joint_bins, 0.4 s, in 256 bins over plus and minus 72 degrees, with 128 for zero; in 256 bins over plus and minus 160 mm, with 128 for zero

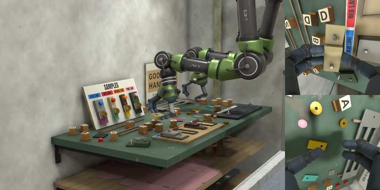R joints 0 5 92 -8 -112 -15, 521 -227 78, 39 4 -92, 89 25 39, 34, tips 0 -26 130, 12 25 130, -12 25 131. L joints 8 -14 111 -11 -113 -17, 396 285 81, 39 5 -92, -91 15 -38, 26, tips 0 22 129, 12 -21 130, -12 -21 130. Torso joints 816. Base. Camera -512 1664 435, 57 -80 -16, -81 -58 -1

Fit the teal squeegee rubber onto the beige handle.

143 133 120 98 136 66 70 128 128 128 128 128 128 128 128 128 104 123 131 104 132 80 23 128 128 128 128 128 128 128 128 128 128 128 128 128
